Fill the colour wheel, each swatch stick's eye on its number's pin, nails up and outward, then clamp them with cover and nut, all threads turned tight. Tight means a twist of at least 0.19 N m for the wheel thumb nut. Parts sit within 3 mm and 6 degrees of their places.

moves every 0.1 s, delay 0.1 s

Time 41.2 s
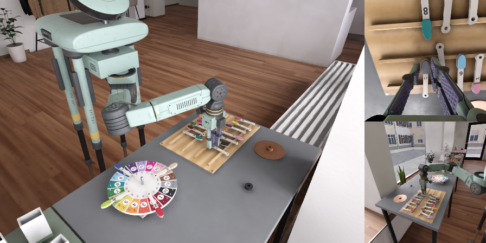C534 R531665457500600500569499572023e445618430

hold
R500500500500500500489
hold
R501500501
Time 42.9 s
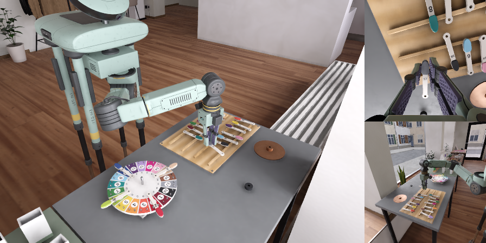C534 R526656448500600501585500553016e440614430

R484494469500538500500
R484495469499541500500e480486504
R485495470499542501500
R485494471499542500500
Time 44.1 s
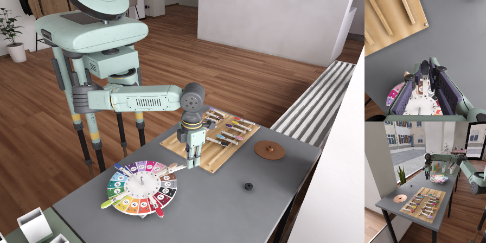C534 R507649411500600500539500408016e422602435

R485504470499527500500
R486507473500520500500
R489510480500512500500
R493510486499507500500
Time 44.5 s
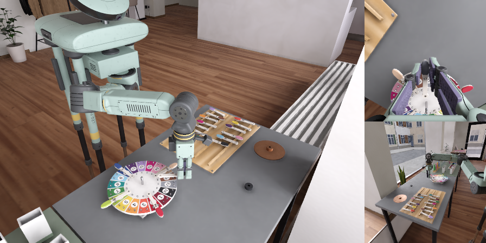C534 R501651399500600500504500400016e419601435

R497508493
R499505497
R500502500500500500500
hold
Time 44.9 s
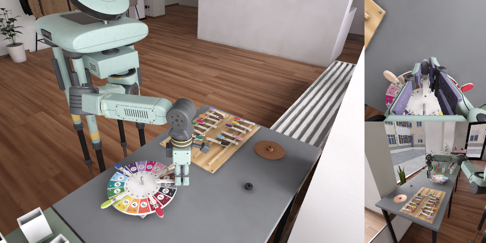C534 R500654396500600499500499400016e418603435

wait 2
R500501500
R500502501
R500505501501500500500
R500506501
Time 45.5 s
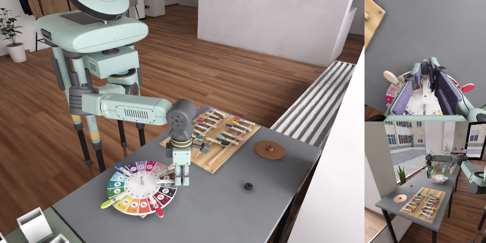C534 R500655397500600500500500400016e418603435

R500507500
R500506500
R500505500
R500503501500500500510
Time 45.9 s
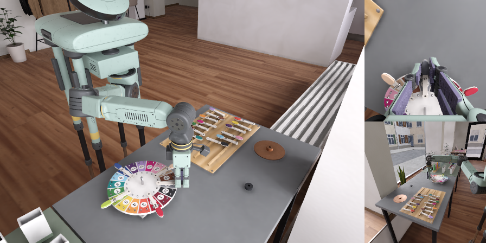C534 R500657397500600500500500400016e418604434

R500501501500500500507
R500500500
hold
hold
hold
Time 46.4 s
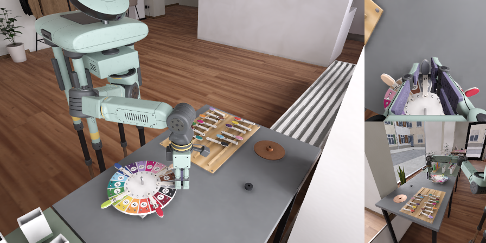C534 R500658397500600500500500400023e418604434

R500499500
R500497500
R500492501
R500489502
R502486507500501500500
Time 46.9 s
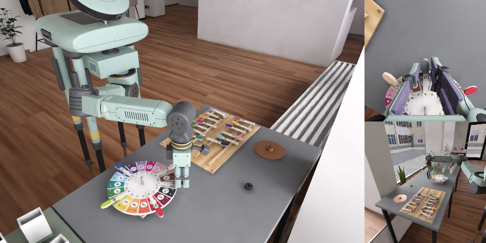C534 R500655397500600500500500400023e418603435

R504485513500502500500
R507486525500505500500e498496502
R509490537500508500500e497499501
R512496549500512500500e497497502
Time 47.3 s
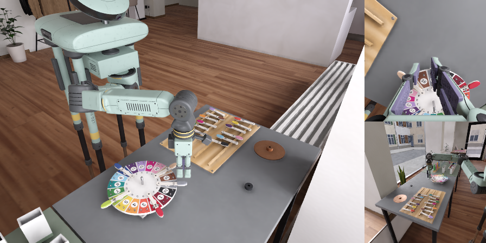C534 R502650405500600500495500400023e418601436

R514500558500515500500e500502499
R515504563500518500500e504500499
R516508565501520500500e509505496
R517509566501521500500e515504496
